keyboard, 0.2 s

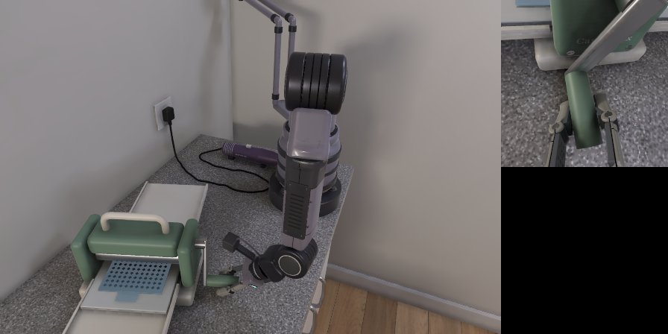R -49 583 470, -65 71 28, 6 -32 94, 22. Camera 617, 0 54 84, 100 0 0

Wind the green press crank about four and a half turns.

> a1 r20 s21 x4
